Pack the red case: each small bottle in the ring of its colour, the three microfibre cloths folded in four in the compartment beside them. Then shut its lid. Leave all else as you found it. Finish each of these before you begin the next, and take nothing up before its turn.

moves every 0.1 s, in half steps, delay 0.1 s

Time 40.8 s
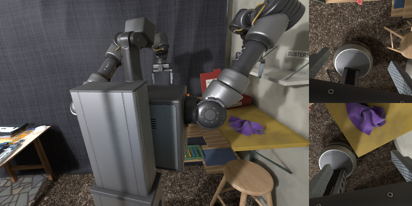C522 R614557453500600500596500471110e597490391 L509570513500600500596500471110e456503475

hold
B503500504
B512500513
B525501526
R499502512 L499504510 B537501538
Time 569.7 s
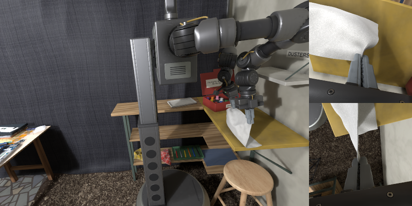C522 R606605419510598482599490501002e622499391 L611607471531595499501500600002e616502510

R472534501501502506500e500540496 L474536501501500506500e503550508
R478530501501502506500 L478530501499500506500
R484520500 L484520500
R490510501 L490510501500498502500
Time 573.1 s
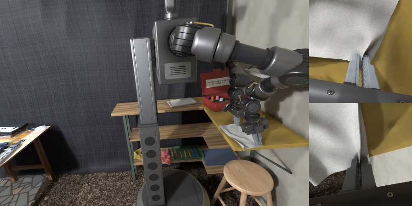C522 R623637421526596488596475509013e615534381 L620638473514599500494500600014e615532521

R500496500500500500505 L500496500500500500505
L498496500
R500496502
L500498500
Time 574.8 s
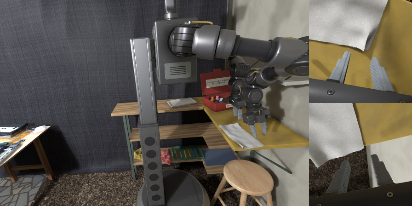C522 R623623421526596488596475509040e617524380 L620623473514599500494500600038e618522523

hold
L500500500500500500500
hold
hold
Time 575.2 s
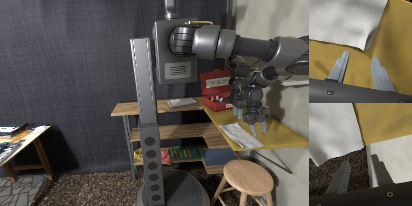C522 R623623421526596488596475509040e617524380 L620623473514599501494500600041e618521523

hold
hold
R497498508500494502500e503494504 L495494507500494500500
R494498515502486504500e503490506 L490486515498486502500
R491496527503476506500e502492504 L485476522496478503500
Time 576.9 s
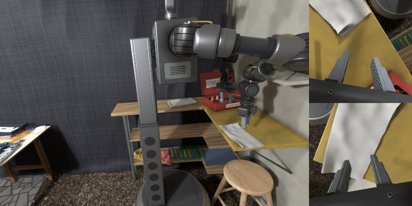C522 R614621443508600505573491568037e620522387 L608604492507600496434508575041e620511548

R491510545498466504500 L481468526498468504497
R493512543498466502500 L481470524502468504497
R495514544498466502500 L483470520502468504500
R493516543496466502500 L483470520502468504500
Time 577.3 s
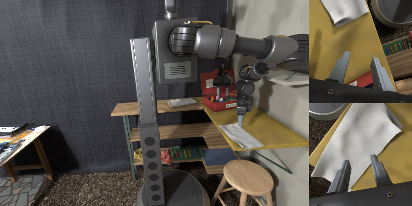C522 R613623452504600505555494583037e621523397 L605598497506600495419508557038e619503552

R494516546496466500500e503502559 L483470520502468504500
R494514546498466500500e501500557 L483470520502468504500e497458506
R495514544498466502500 L481470520502468504500e496442502
R495514544498466502500 L481468520503468504500
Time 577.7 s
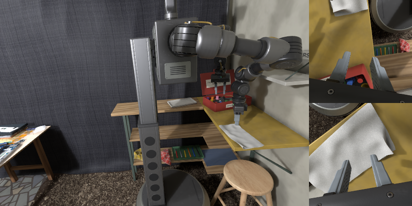C522 R611626461502600503533496594037e622524408 L601592501504600497407505537038e619497554

R493516543498466502500 L482468518503468504500
R493516543496466500500 L484470518502468504500
R495516544496466500500 L483470520502470504500
R496512536498472502500 L486476518502474504500
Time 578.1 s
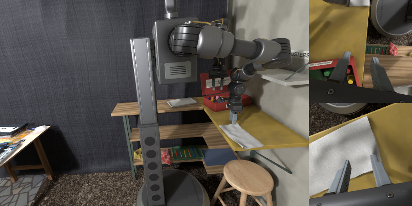C522 R610630470500600502509498600037e620525420 L598585505502600499401502515038e617488555

R497508526498480502500 L489482511500480502500
R499504512500490500500 L494490503500490502500
hold
hold
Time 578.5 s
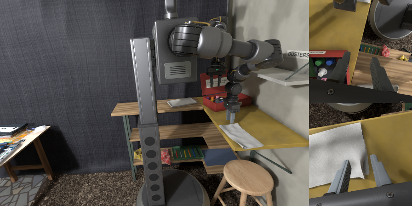C522 R610631476500600500494500600037e619526427 L595582508500600500400500501038e616485557

hold
hold
R498506500
R498512500500502500500
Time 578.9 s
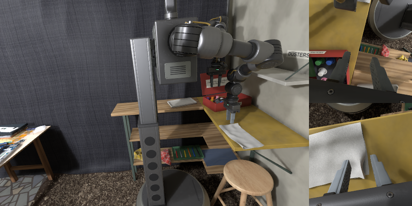C522 R610631475500600500494500600037e619526427 L595581508500600500400500501038e616485558

R496520500500504500500
R496526500500506500500
R494528499500506500500
R496524500500506500500
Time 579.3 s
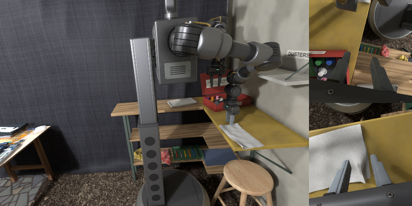C522 R609635475500600500496500600037e618529427 L595581508500600500400500501038e616485558

R498518500
R498512500
R500508500
R500506500
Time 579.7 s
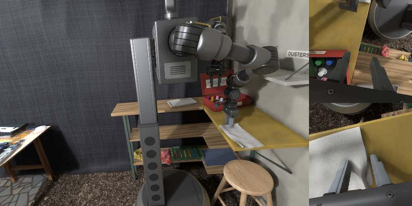C522 R608639475500600500499500600037e617533427 L595581508500600500400500501038e616485558

hold
hold
hold
R500504500500500500493
hold
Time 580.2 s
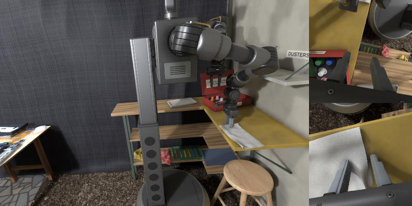C522 R608640475500600500499500600037e617533428 L595581508500600500400500501038e616485557

L500500500
hold
hold
hold
hold
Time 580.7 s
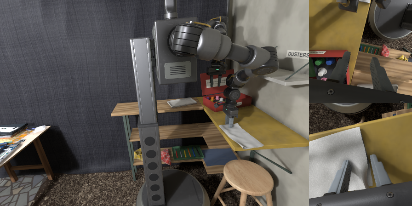C522 R608640475500600499499501600031e617533428 L595581508500600500400500501038e616485557

hold
R500504500502500500490
R500504500502500500490
hold
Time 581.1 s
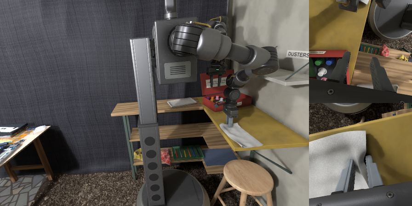C522 R608640475500600500499500600021e617533428 L595581508500600500400500501038e616485557

hold
R500504502500500500494
hold
hold
R500504500
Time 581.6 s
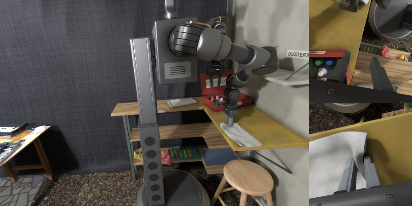C522 R608640475500600500499500600016e617533428 L595581508500600500400500501038e616485557

R500504500502500500492
hold
hold
hold
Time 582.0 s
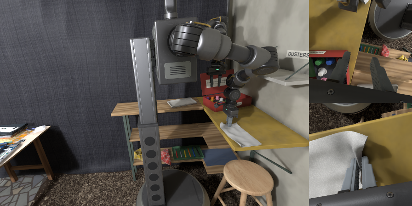C522 R608640475500600500499500600007e617533427 L595581508500600500400500501038e616485557

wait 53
R500502500
R500500500
R500498500
R500494500
R498492498
R498490498
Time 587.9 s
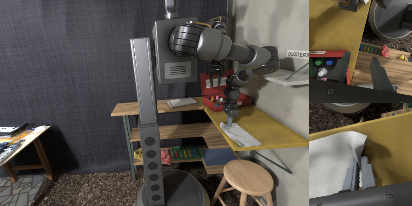C522 R609639475500600500499500600006e617533427 L595581508500600500400500501038e616485558

R501482494
R501474490
R502468486
R502466484500498500500
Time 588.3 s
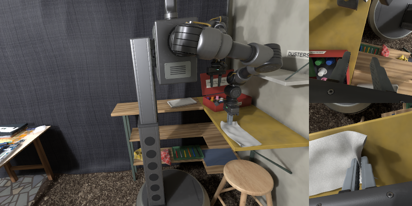C522 R608635474500600500499500600006e618530426 L595581508500600500400500501038e616485558

R501466476502498500495
R502466470504498500500e513470459
R504466466508498501500e512470449
R505468462508498501500e511472443
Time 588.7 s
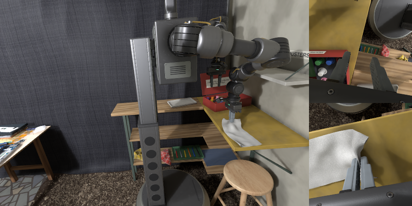C522 R609628469500600502498498600004e621524419 L595581508500600500400500501038e616485558

R503474460508498501500e507478438
R503478460508498501500e506478436
R503482456510498501500
R504488454510498501500
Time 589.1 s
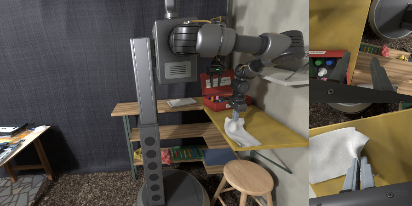C522 R610622461500600508497492600004e622519407 L595581508500600500400500501038e616485558

R504492452512498499500
R504496454512498499500
R504502454512498501500
R503506456514498502500
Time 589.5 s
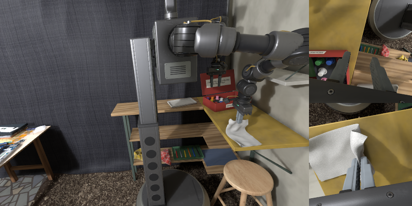C522 R610621451499599516495484599004e621518392 L595581508500600500400500501038e616485558

R503510458516498502500
R503512460516498500500
R505516460516498500500
R505516462514500502500
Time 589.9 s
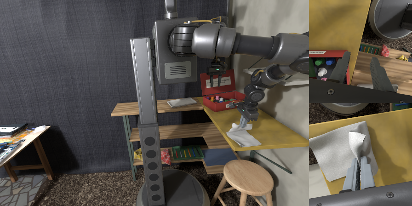C522 R611623443498596526494474596004e616521375 L595581508500600500400500501038e616485558

R502514468512500501500
R501510478510500499500
R501504488
hold
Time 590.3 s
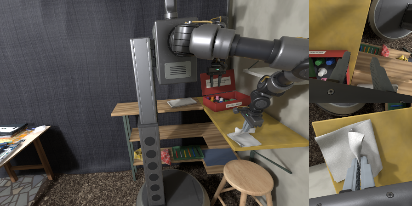C522 R612626437498594534494466594004e611524363 L595581508500600500400500501038e616485558

R500500500
hold
hold
hold
R500504498506500501500
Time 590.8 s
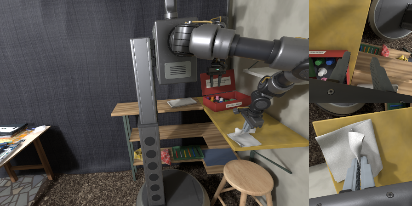C522 R612626437498594534494466594004e610524363 L595582508500600500400500501038e616485558

R501508494510500501500
R499514490516500502500
R499516488522500503500e471516460
R500518486524500501500e465522457
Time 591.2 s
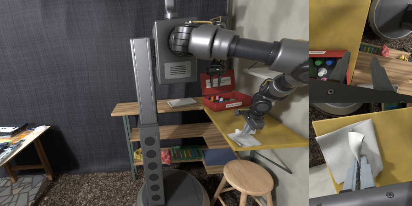C522 R612627436497592540494460592004e607526359 L595582508500600500400500501038e616485557

R502518484524502501500
R500518484524502501500
R500514486524500501500
R500514486524500501500
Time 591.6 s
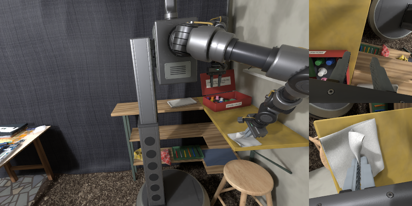C522 R612631433496584554495446584004e600531351 L595581508500600500400500501038e616485558

R500514486524500501500
R500514486522500501500
R500512486522500501500
R501508488518502500500
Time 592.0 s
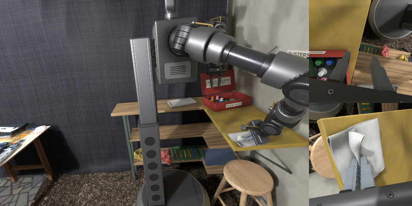C522 R612634430496574567495433574004e594535346 L595581508500600500400500501038e616485558

R499506492514502500500
R498504496508500501500
hold
hold
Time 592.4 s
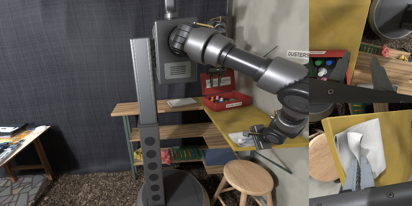C522 R612635428496567574496426567004e591539344 L595581508500600500400500501038e616485558

R500500502
hold
hold
hold
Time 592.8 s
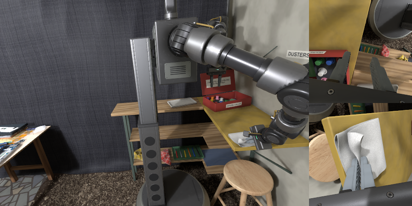C522 R612636428495567574496426567004e591539344 L595581508500600500400500501038e616485558

R500498502500500500510
R500496504500500500512
R499494506
R499494506500500500515
R500494504
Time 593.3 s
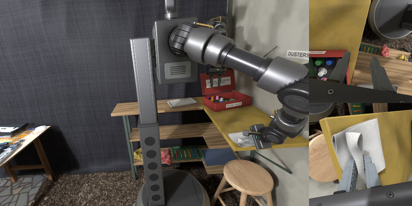C522 R612635429495567574496426567023e591539344 L595581508500600500400500501038e616485557

R500494504
hold
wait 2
R500496498
R501492492500500500503
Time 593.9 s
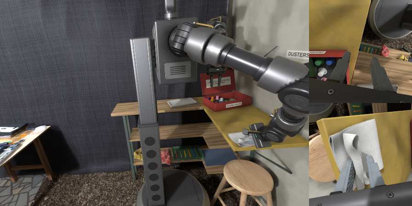C522 R612634429495567574496426567024e591538344 L595581508500600500400500501038e616485557

R501486488
R500484484500500500505
R500482482
R500480482
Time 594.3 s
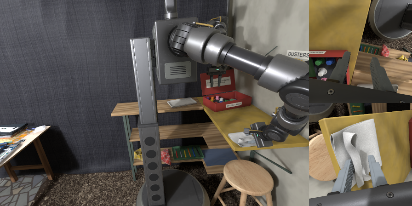C522 R612631427496567574496426567029e590536342 L595581508500600500400500501038e616485558

R500480484
R500482484500500500503
R502486486
R501488490
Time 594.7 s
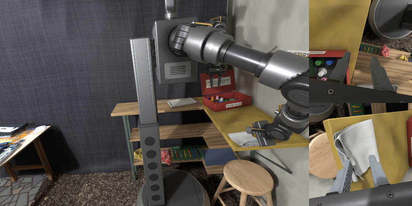C522 R612628424496567574496426567032e588533339 L595581508500600500400500501038e616485558

hold
R500498498
R500500500
hold
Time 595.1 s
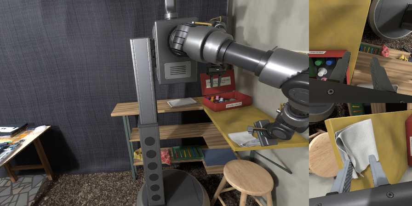C522 R613626422496567574496426567032e588531338 L595581508500600500400500501038e616485558

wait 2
R500504502500500500509
R500508504500500500526
R499514506498500500500
R499518506498500500540e512506514
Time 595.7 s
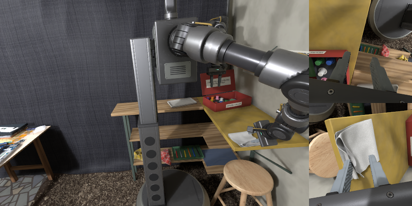C522 R612627423495567574496426567034e588532339 L595581508500600500400500501038e616485558

R501520506498500500500e512508514
R501520506498500500529
R499522508496500500500
R499520506496500500512
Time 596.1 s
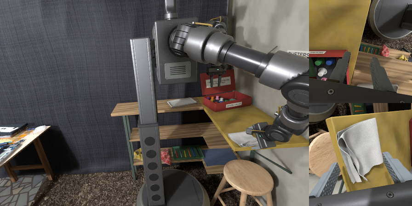C522 R613631424495568573496427568088e590534341 L595582508500600500400500501038e616485558

R499516506
R500512504
R500506504
hold
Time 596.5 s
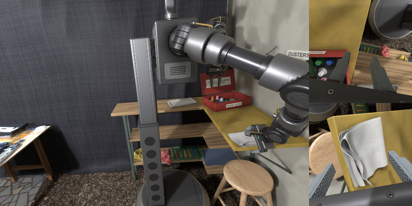C522 R612634425495569572496428569100e591536343 L595581508500600500400500501038e616485558

R500500500
hold
hold
R504502498492500499500
R508506497484500500500
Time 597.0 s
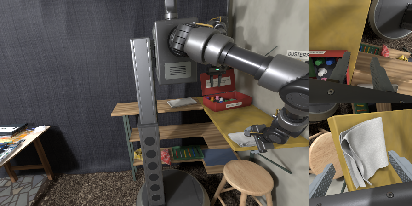C522 R612635425495569572496428569100e591537343 L595581508500600500400500501038e616485558

R515510496476500499500
R517514494470500498500
R521514492466500498500
R519514492464500498500
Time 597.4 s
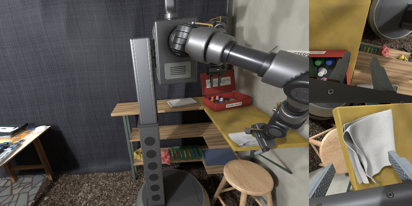C522 R615637424496581558495441581100e595534346 L595581508500600500400500501038e616485558

R517514490468500498500
R513514490474500499500e519502526
R508514487482500498500
R504516486490500499500
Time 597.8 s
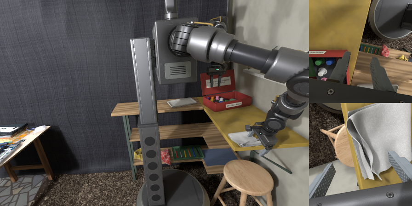C522 R619640422497591541495459591100e602532353 L595581508500600500400500501038e616485558

R502512484496500500500
R502508484
R500502482498500500500
R500500482498500500497
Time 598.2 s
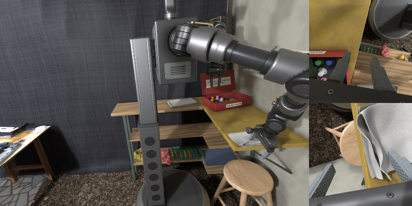C522 R619642419498592538495462592100e601533353 L595582508500600500400500501038e616485557

R500498482
R500500480
R500500480
R500500482
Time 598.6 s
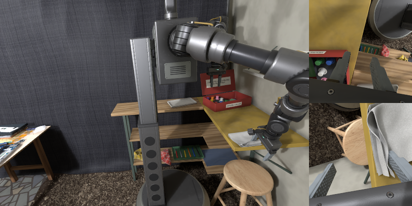C522 R619642415498593537494463593097e600532352 L595581508500600500400500501038e616485557

R502500482
R502500482
R500498482
R500496486502500500497
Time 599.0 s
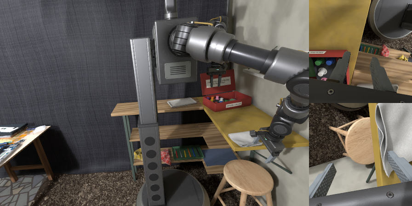C522 R620642411498593537494463593097e599532350 L595581508500600500400500501038e616485558

R498490496506500501500
R495484507512500501500
R492484517518500500500
R489490523522500501500
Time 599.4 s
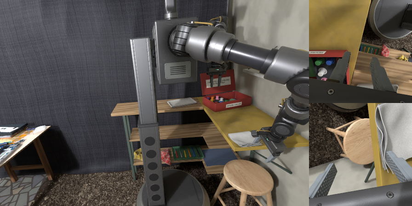C522 R619640411497591542495458590094e597531347 L595581508500600500400500501038e616485558

R484496528526500501500
R482500532528500501497
R482500532530500502500
R484500532530500502500
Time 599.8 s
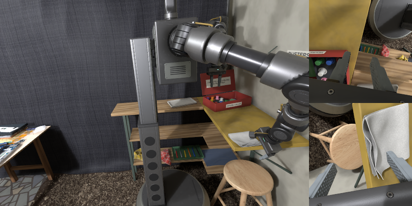C522 R616639417497581558495442581091e593534344 L595581508500600500400500501038e616485558

R487500527526500501500
R490500519518500500500
R495498511
R498500504504500500500
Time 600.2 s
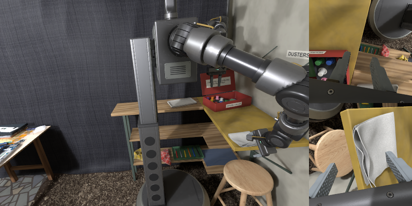C522 R613639422496571570495430571091e589540343 L595581508500600500400500501038e616485558

hold
hold
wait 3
R500500502
hold
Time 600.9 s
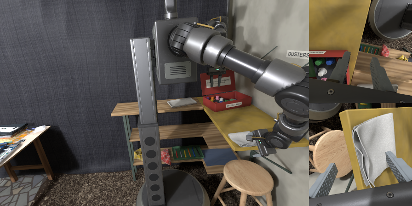C522 R613639422496570571496429570091e589540343 L595581508500600500400500501038e616485558

R500500502
hold
hold
R498504500
R498512500500500500497
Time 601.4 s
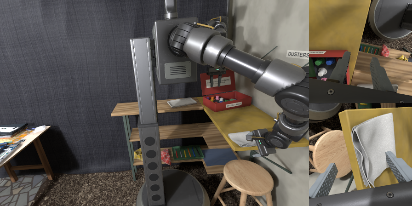C522 R613639422496570571496429570091e589540343 L595581508500600500400500501038e616485557

R498520502
R498524502502500500500
R498526502
R498526502502500500496
